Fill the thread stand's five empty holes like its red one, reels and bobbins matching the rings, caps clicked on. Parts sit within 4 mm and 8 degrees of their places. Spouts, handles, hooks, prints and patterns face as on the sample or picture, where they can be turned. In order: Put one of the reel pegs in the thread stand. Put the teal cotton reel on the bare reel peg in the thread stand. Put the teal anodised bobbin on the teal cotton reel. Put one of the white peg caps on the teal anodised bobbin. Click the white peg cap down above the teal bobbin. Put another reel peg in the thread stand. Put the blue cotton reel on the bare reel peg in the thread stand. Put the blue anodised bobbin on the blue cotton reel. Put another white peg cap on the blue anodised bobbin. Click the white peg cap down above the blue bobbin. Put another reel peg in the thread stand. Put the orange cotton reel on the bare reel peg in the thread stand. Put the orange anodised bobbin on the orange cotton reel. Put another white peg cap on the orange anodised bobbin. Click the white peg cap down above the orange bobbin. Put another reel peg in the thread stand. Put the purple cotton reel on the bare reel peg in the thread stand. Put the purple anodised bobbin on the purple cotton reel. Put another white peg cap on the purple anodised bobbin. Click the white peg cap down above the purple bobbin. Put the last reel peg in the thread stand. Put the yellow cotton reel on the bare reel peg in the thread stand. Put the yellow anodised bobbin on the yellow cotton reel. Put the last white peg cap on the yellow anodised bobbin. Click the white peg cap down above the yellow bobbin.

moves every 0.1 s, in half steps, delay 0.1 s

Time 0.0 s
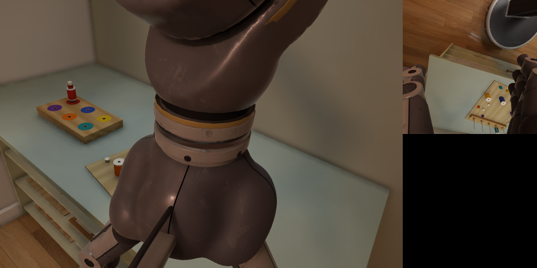C532 R502569288500600500408500539152t500408676i530590678m500590678r470590678e431445329

hold
Ri500503499r500503499
Ri500513494r500513494
Ri500520490r500520490
Ri500528483r500528483
Ri500522485r500522485
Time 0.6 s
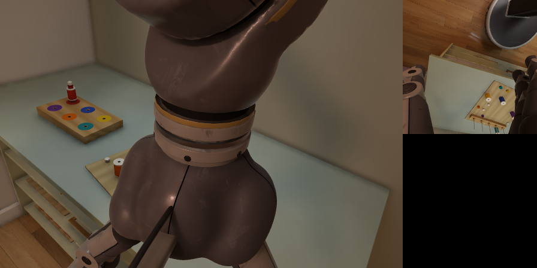C532 R502569288500600500408500539152t500408676i530606671m500590678r470606671e431445329

Ri500512491r500512491
Ri500506495r500506495
Ri500503497r500503497
Rt500501500m500499500
R500502500t500509500m500491500
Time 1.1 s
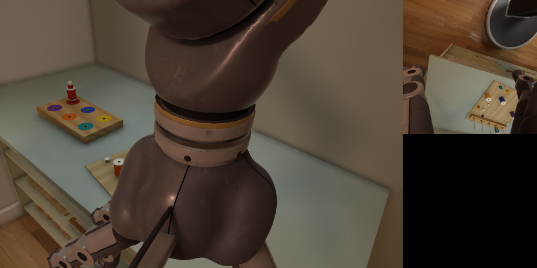C532 R502569288500600500408500539152t500407676i530623659m500590678r470623659e431445329

R500504500t500512500m500488500
R500504500t500511499m500489499
Rt500509499m500490499
Rt500508500m500489500
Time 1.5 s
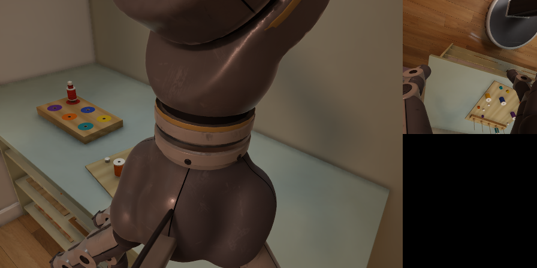C532 R502569288500600500408500539136t500418676i530621660m500578678r470621660e431445329

Rt500507500m500488500
Rt500507500m500488500
Rt500507500m500488500
Rt500507500m500488500
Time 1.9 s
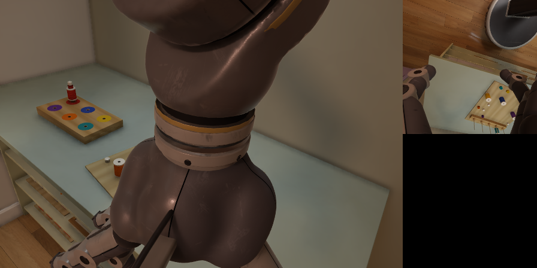C532 R502569288500600500408500539114t500427676i530621660m500564678r470621660e432445329

Rt500508499m500488500 B503500498
Rt500509500m500488498 B514500491
Rt500509500m500488493 B529500481
Rt500510500m500488487 B542499472
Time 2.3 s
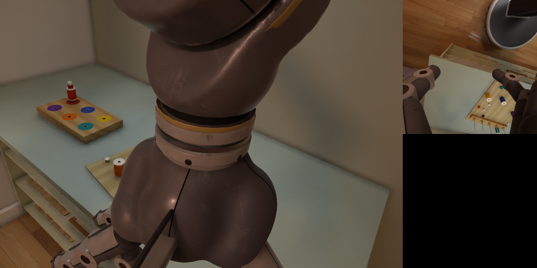C532 R502569288500600500408500539091t500435676i530621660m500550678r470621660e433445331

R503502505t500510500m500488485 B547499468
Rt500510500m500489489 B544499471
Rt500509498m500490495 B533499478
Rt500511490m500491498 B518500488
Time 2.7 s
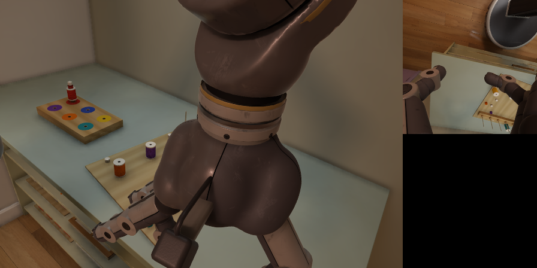C532 R509570296500600500412500547064t500446676i530621660m500533662r470621660e443445344

Rt500512486m500494499
R496498497t500512484m500494499
Rt500511489m500495500
Rt500509494m500495500
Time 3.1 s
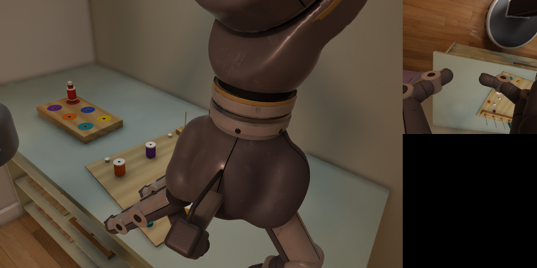C532 R511569297500600500413500549040t500461663i530621660m500525660r470621660e446445347

Rt500507499
Rt500505501
R499500498t500506501
Rt500506500
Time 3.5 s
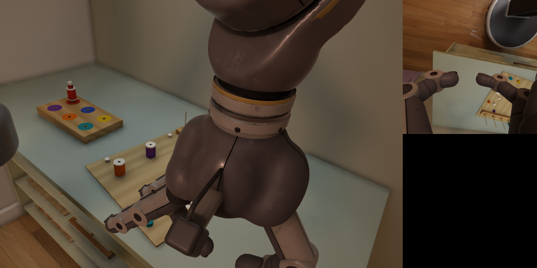C532 R511569297500600500413500549026t500470657i530621660m500520660r470621660e446445347

Rt500505500
Rt500500499m500499500
R501490506t500501499i500502498m500496498r500502498
R501478515500498500500t500499500i500504497m500500501r500504497
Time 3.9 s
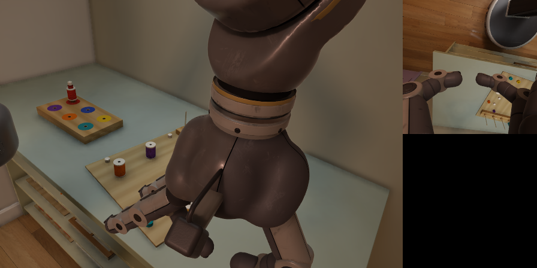C532 R511570297500600500413500549021t500476658i530621660m500520660r470621660e446445347

R505486543500496500500t500503500i500503497m500497499r500503497
R510506574500494500500i500504496m500502501r500504496
R514524594500490500500t500502500i500502498r500502498
R515532603500486500500
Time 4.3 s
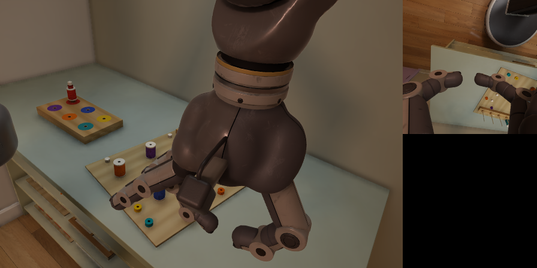C532 R512568306500600500412500547018t500477657i530623658m500518659r470623658e442444350

R513534604500484500500
R513532604500484500500
R515532603500484500500
R515534603500484500500e510524565
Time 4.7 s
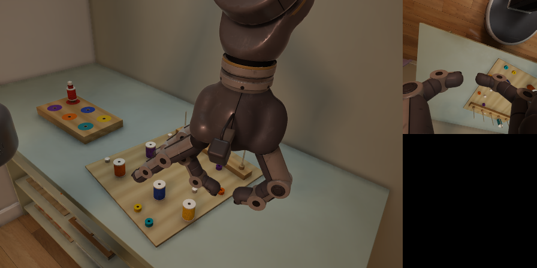C532 R515575329500600500407500536019t500477657i530625657m500519660r470625657e443445358

R513534604502484499500e509530577
R514534606502484499500e507532576
R515532603502484499500e505532563
R515532603502484499500e503536564
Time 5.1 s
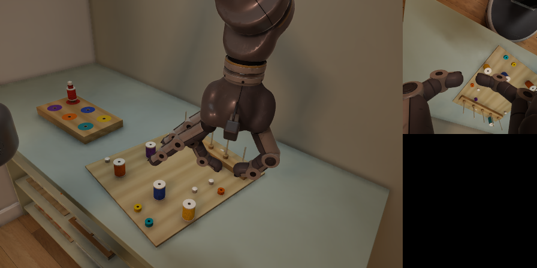C532 R519582352500600500403500525019t500477657i530625657m500519660r470625657e445451374

R515532603502484499500e502538563
R515534603500484500500e503536553
R515534603500484500500
R515534603502484499500e499542557
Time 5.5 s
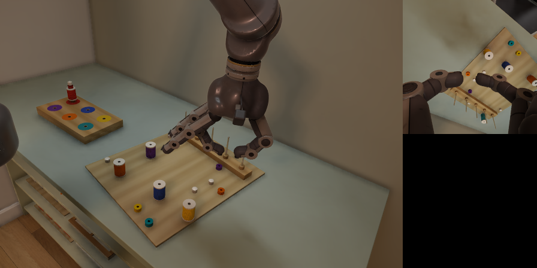C532 R522590375500600499401500513019t500477657i530625657m500519660r470625657e445460387

R515532603502484499500e496548561
R514532606502484499500e500546550
R513534604502484499500e503544539
R515534603502484499500e506544536
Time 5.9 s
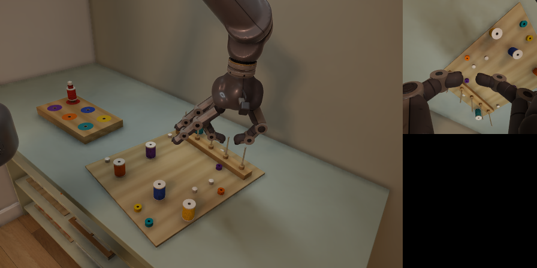C532 R526598401499600500400499499019t500477657i530625657m500519660r470625657e446473402

R515532603502484499500
R515532603502484499500
R515534603502484499500
R515536603501486497500
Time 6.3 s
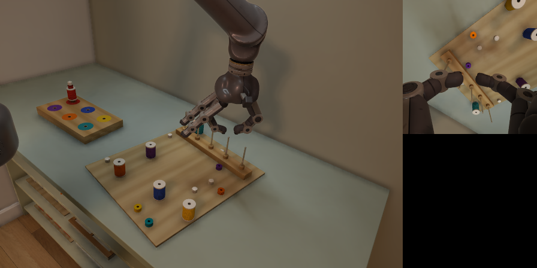C532 R529605421499600500401499488019t500477657i530625657m500519660r470625657e447482408

R512542589501488497500
R510550569502492499500
R509546543502496499500
R505536518
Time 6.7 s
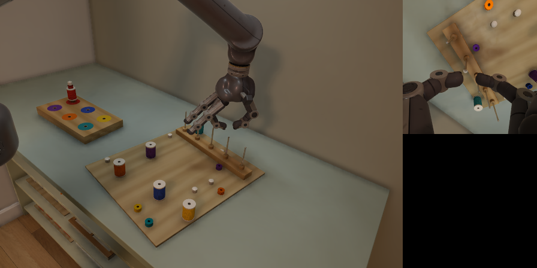C532 R531614441500600499402499480019t500477657i530625657m500519660r470625657e450496414

R502520504
R500506500
hold
hold
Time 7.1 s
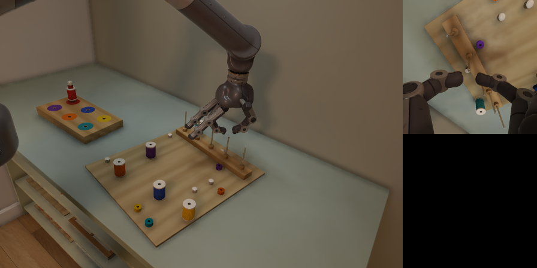C532 R532619443500600500402500479019t500477657i530625657m500519660r470625657e451500415

R501524497
R502550495
R502574495
R502584499502500499500t500504500m500496500e510558510
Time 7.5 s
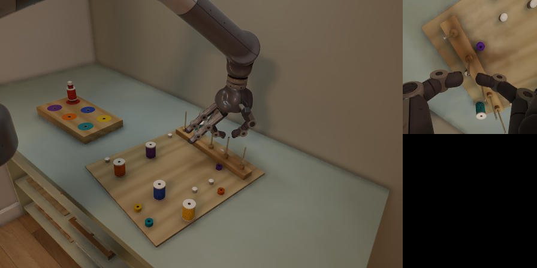C532 R532625443500600500402500479019t500477657i530625657m500519660r470625657e453504416

R499570498t500505500m500495500e507556512
R500544500m500495500
R502518499t500504500m500495500
R501506497t500503500m500495500
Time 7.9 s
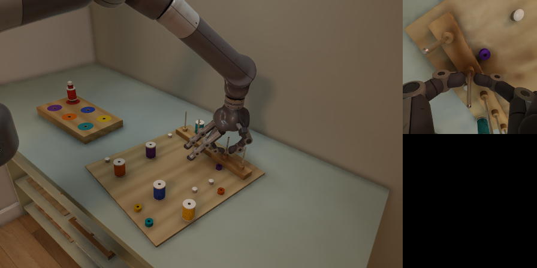C532 R532640443500600500402500479010t500481657i530625657m500515660r470625657e455515418

R500500500t500503500m500495500
Rt500504500m500495500
Rt500504500m500495500
Rt500500499m500498498
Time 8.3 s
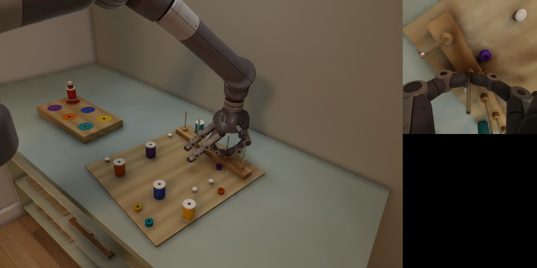C532 R532640443500600500402500479003t500484658i530625657m500510660r470625657e454515417

R500498500t500501498i500495504m500495496r500495504
R500486500t500503497i500493506m500493495r500493506
R500472500i500493506r500493506
R499460498t500505498i500492506m500493497r500492506
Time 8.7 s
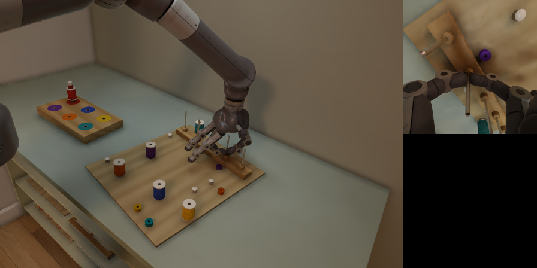C532 R532639443500600500402500479001t500484657i530621660m500509659r470621660e454514418

R493452499i500492506r500492506
R476436506500498500500i500492506r500492506
R455428513i500492505m500492496r500492505
R428438518498496501500i500492505r500492505
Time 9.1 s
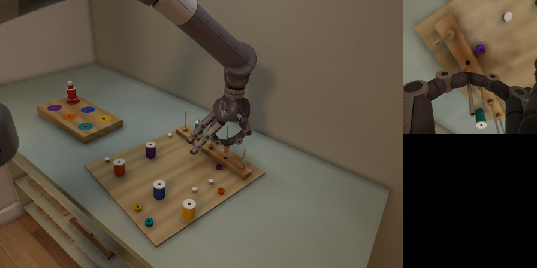C532 R530628443500600501402501478000t500485657i530612667m500509660r470612667e450505418

R409460521498496501500i500492505r500492505e424448518
R400482524498496501500i500492505r500492505e414468526
R396496526498496501500e416480525
R398504525498496501500e411492525
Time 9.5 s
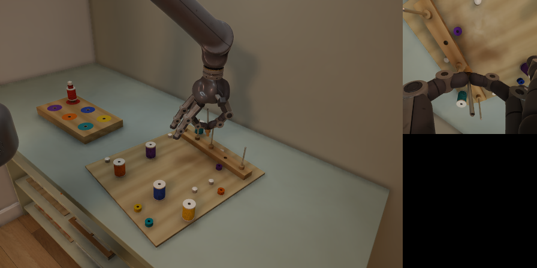C532 R512618447501600501403501476000t500485657i530602673m500509660r470602673e434493422

R400506524499496503500e413494520
R395508525499494503500e418490512
R398506525e409498513
R398506525500496500500e407500509
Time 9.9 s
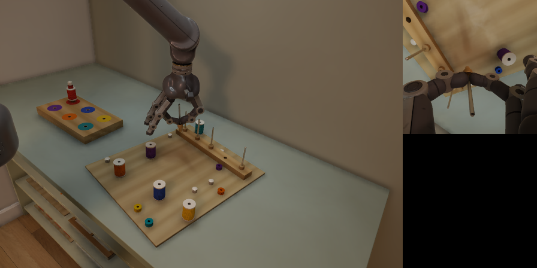C532 R486620454500600500404500472000t500485657i530599675m500509660r470599675e410491426

R398506525500496500500e408504506
R397506524498496501500e406510503
R397508524498496501500e410510496
R398508525498496501500e406518494
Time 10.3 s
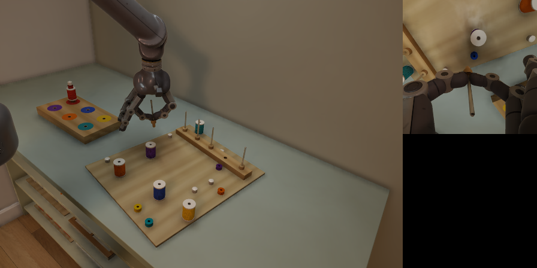C532 R466621459500600500405500470000t500485657i530599675m500509660r470599675e394492427

R398506525500494500500e406520489
R397506524e403524484
R398506525501496502500e410522480
R398506525499496503500e415526477
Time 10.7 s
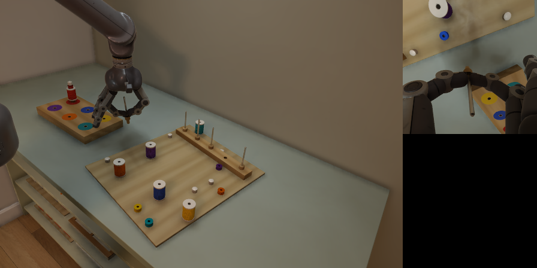C532 R444622464501600500406501466000t500485657i530599675m500509660r470599675e373496425

R400508524498496501500e411536473
R397508524500496500500e408548468
R400510524500494500500e418544467
R416522520e433556472
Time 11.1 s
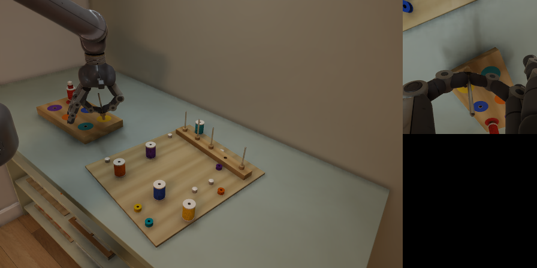C532 R421624470500600500407500464000t500485657i530599675m500509660r470599675e353504419

R438534515501498502500e442572477
R466538509e467564488
R487530505
R500516500
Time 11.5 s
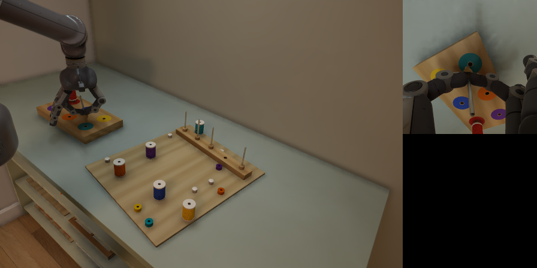C532 R406630474500600500408500462000t500485657i530599675m500509660r470599675e341518414

hold
hold
hold
hold
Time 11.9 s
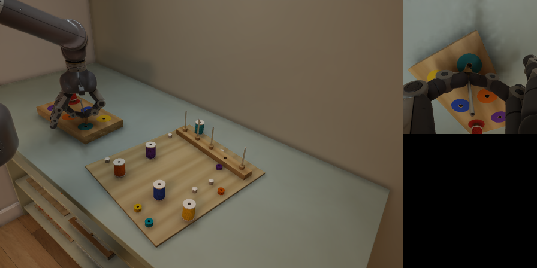C532 R406632474500600500408500462000t500485657i530599675m500509660r470599675e341519414

R501504497498500505500
R500508496499500510500
R501510497497500511500
R499510498498500508500
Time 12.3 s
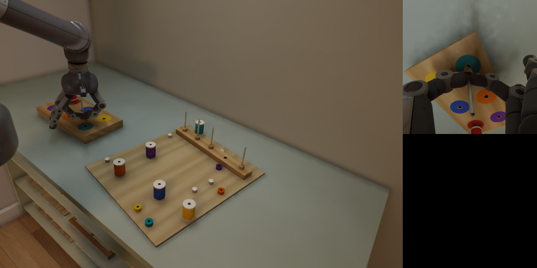C532 R406633473495600499408495462000t500485657i530599675m500509660r470599675e343518416

R499510498
R499510498
R500512500
R500514500
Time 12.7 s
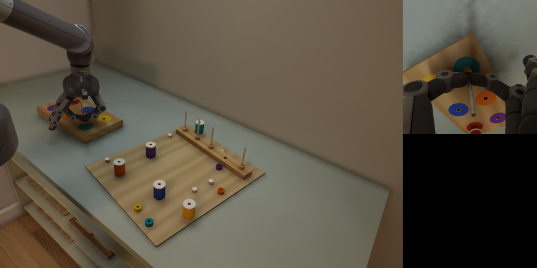C532 R406635473492600498408492462000t500485657i530599675m500508659r470599675e345518418

R502516499
R499516498
R499520498
R499522498
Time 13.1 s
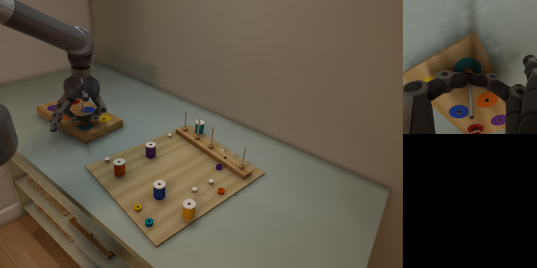C532 R406637473493600499408493462000t500486656i530599675m500508659r470599675e346520418

R497522499
R497522499
R499522498
R497522499
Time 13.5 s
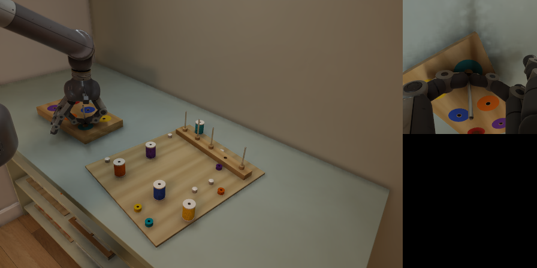C532 R406639473493600499408493462000t500486656i530599675m500509659r470599675e346521418

R497522499
hold
hold
R497516499t500502501m500494499
R497510499t500501500m500498500
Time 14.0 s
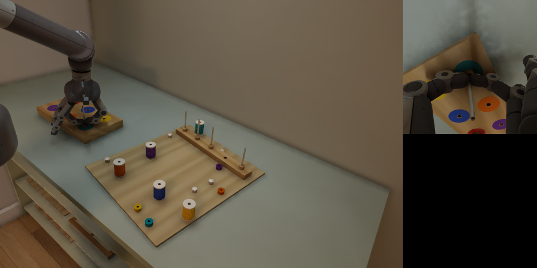C532 R406640473493600499408493462000t500486655i530599675m500509658r470599675e346522419

R497500499t500499500m500501500
R497492499t500498500m500502500
R497490499t500496500m500503500
Rm500503500
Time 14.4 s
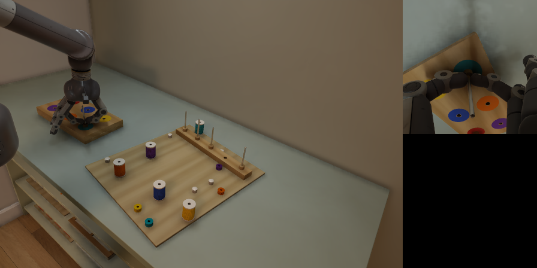C532 R406639473493600498408493462003t500484656i530599675m500511658r470599675e346521418

hold
hold
R502480499i500507496m500503500r500507496
R502454499t500499501i500514491m500504501r500514491e494476492
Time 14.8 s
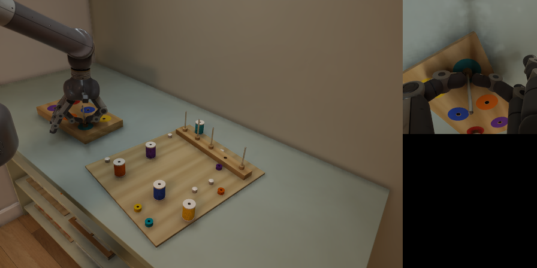C532 R406638473493600498408492462008t500482655i530599675m500513658r470599675e346520418

R500424500t500499502i500519487r500519487
R503404501500498500500i500517488r500517488
R515400503500490500500t500499502i500512491m500502501r500512491
R531408504499480498500t500495501i500507494m500505501r500507494
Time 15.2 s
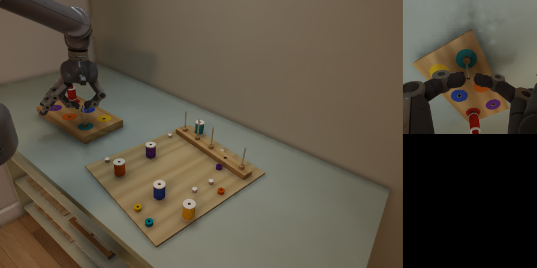C532 R406620473493600499409493460013t500481657i530619662m500517659r470619662e345510415

R551432507497472499500t500487501m500513501
R562456510498466501500t500486501i500502498m500514501r500502498
R570474512500464500500t500489500m500510500
R573484509501462497500t500494501i500501499r500501499
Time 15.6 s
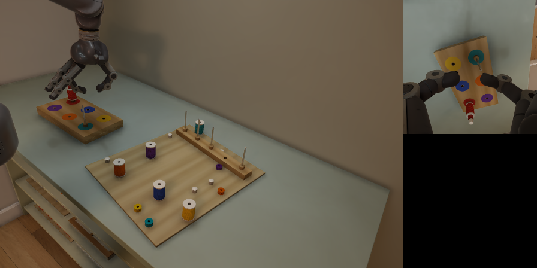C532 R418607475493600497420493441036t500470658i530624658m500529660r470624658e353499417

R571490510501462497500t500497500
R574492510502462499500t500499500
R574492510500462500500
R574492510502462499500
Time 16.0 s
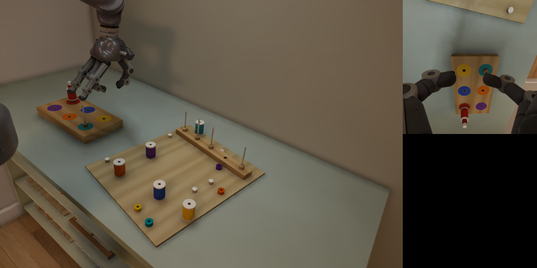C532 R434604477495600496441494420043t500466658i530624657m500532660r470624657e366495422

R573492509502464499500
R573492509501464497500
R574492510504462498500
R572492511504462498500
